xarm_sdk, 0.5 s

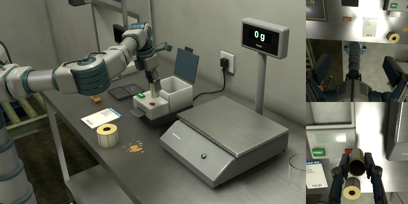R 559 -327 186, 19 -1 -98, -2 -100 1, 29. L 453 -15 474, 0 0 -100, 0 -100 0, 96. Camera -101 -1403 783, 46 76 -47, 83 -55 -8
right.set_servo_cartesian([559.5, -327.0, 185.6, 179.6, -10.8, -1.1])
right.set_gripper_position(254)
left.set_servo_cartesian([453.2, -14.6, 473.7, -179.9, 0.1, 0.1])
left.set_gripper_position(850)

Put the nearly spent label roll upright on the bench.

right.set_servo_cartesian([461.0, -380.8, 142.9, 179.8, -10.1, -1.1])
right.set_gripper_position(188)
left.set_servo_cartesian([452.9, -13.3, 473.8, -179.9, 0.1, 0.1])
